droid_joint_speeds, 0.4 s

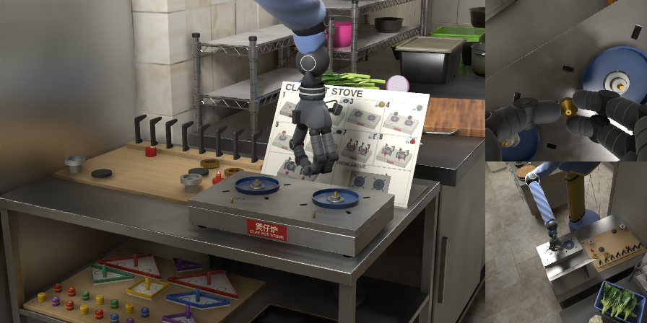R joints 89 97 -117 75 -62 7 -140, 369 -1000 906, 1 1 -100, -87 -50 -1, 8, tips 0 -17 158, 15 16 160, -15 11 159. Torso joints 873. Base. Camera -1323 -909 1450, 96 4 -29, 4 -100 -2

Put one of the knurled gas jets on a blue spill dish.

[0.03, 0.01, -0.19, -0.29, 0.11, 0.18, -0.61, 1.00, 0.000, 0.000, 0.000, 0.000, 0.000, 0.000, 0.000, 0.000, 0.000, 0.000, 0.000, 0.000, 0.000]
